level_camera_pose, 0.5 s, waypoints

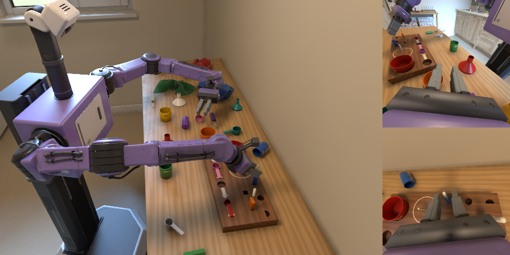R 225 728 693, 66 71 22, 31 1 -95, 29. L 46 711 1036, -33 34 -88, -91 12 39, 24. Base. Camera 844, 0 61 79, 100 0 0
R556682423566571522531501405029 L512678509467534412409512539024 B500500500

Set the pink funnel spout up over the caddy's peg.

R536671404548587511502511401029 L514690536459552425413503549024
